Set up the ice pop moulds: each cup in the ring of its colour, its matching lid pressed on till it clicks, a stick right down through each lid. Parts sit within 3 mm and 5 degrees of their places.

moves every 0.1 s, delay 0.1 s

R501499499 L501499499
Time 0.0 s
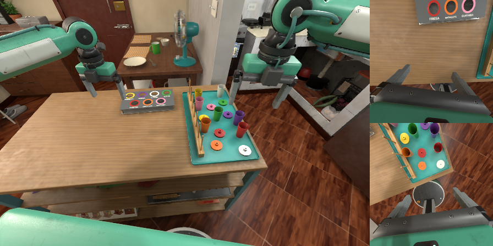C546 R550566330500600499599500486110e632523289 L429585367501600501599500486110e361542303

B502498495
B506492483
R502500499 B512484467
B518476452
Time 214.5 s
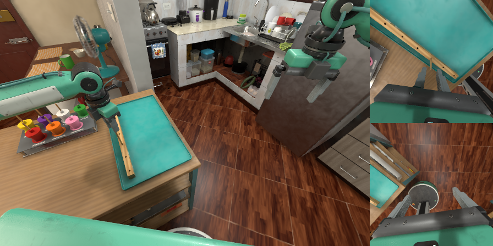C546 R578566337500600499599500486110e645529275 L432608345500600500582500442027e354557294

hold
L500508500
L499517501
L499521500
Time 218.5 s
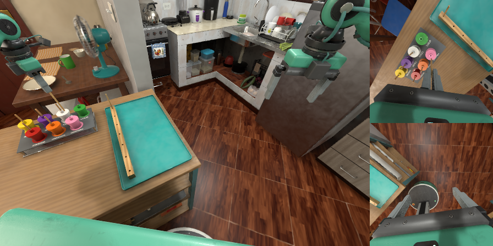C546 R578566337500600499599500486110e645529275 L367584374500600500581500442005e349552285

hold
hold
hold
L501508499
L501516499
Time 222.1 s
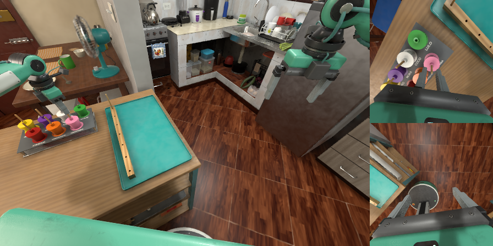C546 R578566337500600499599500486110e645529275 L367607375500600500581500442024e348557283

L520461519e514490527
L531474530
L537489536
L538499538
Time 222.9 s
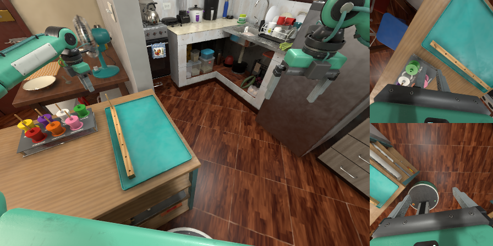C546 R578565336500600499599500486110e645529275 L392598400500600500581500442027e365554309

L522522521e524505523
L511522509
L502514501
L500505499
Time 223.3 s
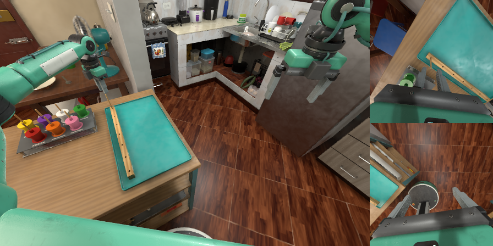C546 R578566336500600499599500486110e645529275 L400607408500600500581500442027e374556317

hold
hold
L500507499
L499516500
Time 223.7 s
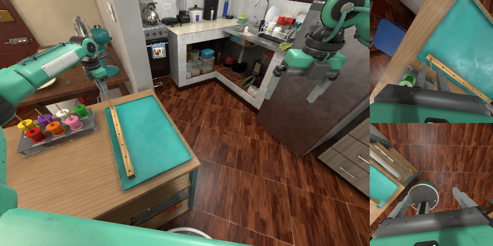C546 R578566336500600499599500486110e645529275 L400609408500600501581500442027e374557318

L499521500
L500519499
L501511499500500501500
hold
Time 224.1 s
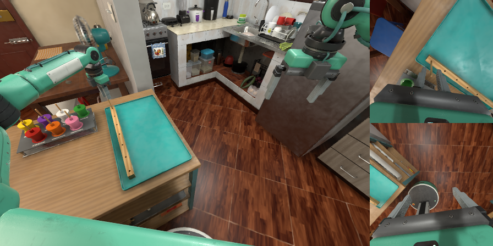C546 R578566336500600499599500486110e645529275 L400617408500600500581500442027e374561318

hold
L500498498500500500473
hold
hold
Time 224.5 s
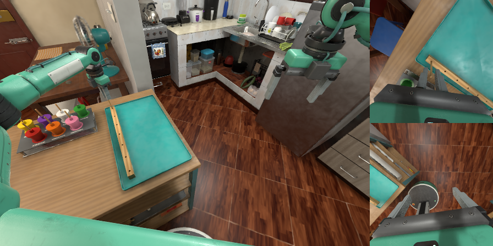C546 R578566336500600499599500486110e645529275 L400617408500600500581500442005e374561318

hold
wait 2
L500489499
L500477499
L500462498
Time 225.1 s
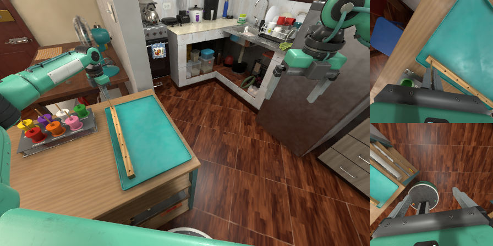C546 R578566336500600499599500486110e645529275 L400615408500600500581500442005e374560318

Re499501502 L498453498e503480502
L490451495
L481454491
L471461487
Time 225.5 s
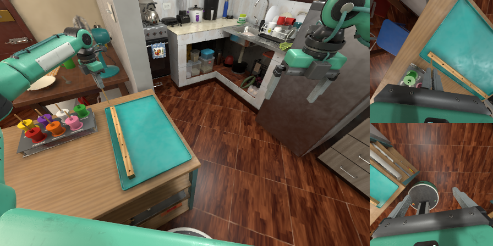C546 R578566336500600499599500486110e645529275 L398598408500600500581501442005e374553317

L463468485
L459475483
L457478482
L456483482500500500500e487493485
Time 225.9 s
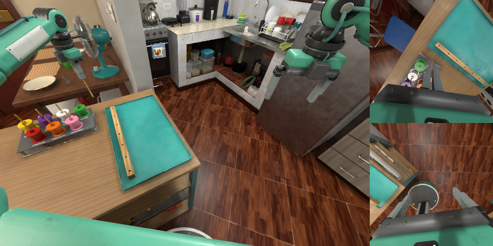C546 R578566336500600499599500486110e645529275 L381583402500600500581501442005e367548310

L458489483
L471502488
L486513494
L496512498
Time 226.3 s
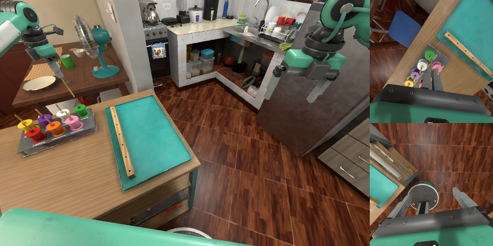C546 R578566337500600499599500486110e645529275 L366581396500600500581500442005e362548305

hold
hold
hold
hold
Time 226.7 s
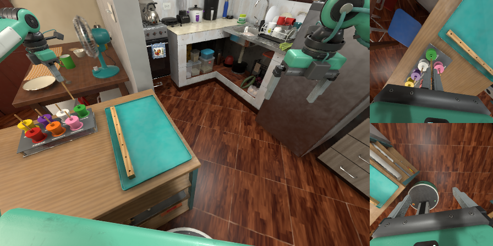C546 R578566336500600499599500486110e645529275 L365584396500600500581501442005e362549304

L501508499
L501517500
L501521500
L500519499
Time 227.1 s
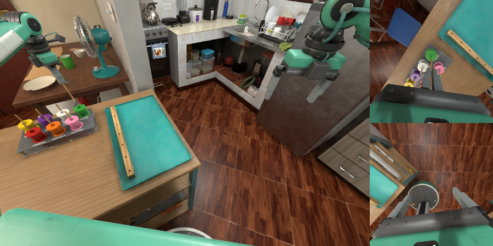C546 R578566336500600499599500486110e645529275 L365589396500600500581500442005e361551304

L500515498
L501511499
L501505499
hold
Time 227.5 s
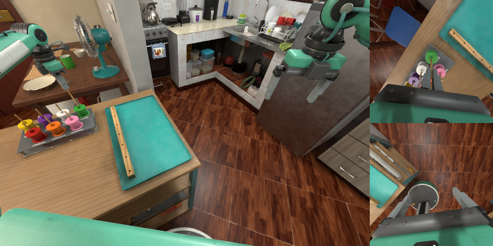C546 R578566336500600499599500486110e645529275 L365595396500600500581500442005e361553303

hold
L501515499
L501532499e500510500
L500540499e500512501
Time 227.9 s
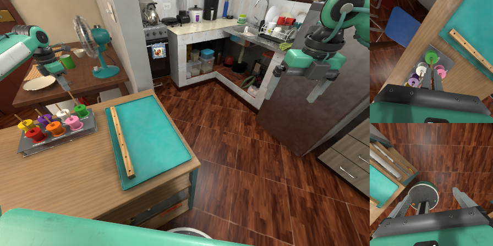C546 R578566336500600499599500486110e645529275 L365597397500600500581500442005e360554303

L500537499e500509501
L501527499e502508503
L501514499
L501507499
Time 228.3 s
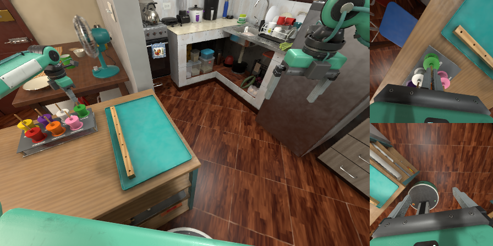C546 R578566336500600499599500486110e645529275 L365614397500600500581500442005e360558303

L501504499500500500519
hold
hold
hold
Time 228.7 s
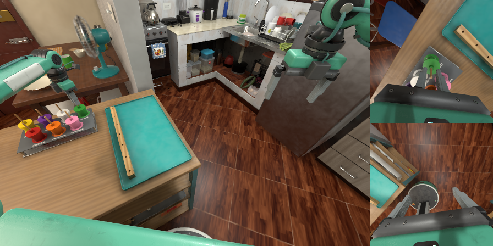C546 R578566336500600499599500486110e645529275 L365616397500600500581500442024e360559303

hold
hold
L500489499
L501477498
L502464496
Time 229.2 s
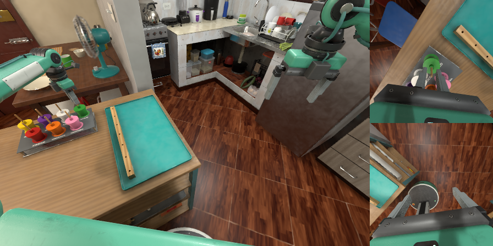C546 R578566336500600499599500486110e645529275 L365611397500600500581500442024e360558303

L504457492
L509460481
L515469469
L519481460
